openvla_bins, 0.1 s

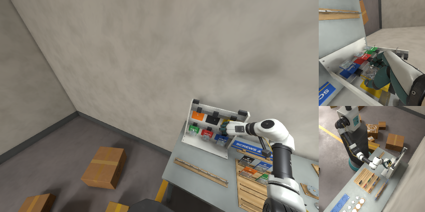R 429 158 662, 29 23 93, -95 0 30, 53, tips 14 12 124, 21 76 125, 4 83 126, -13 80 122, -28 80 110. Base. Camera 751, 0 -80 -60

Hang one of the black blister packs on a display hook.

128 128 128 128 128 128 151 128 129 128 128 129 127 128 128 128 128 128 128 128 128 128 128 128 128
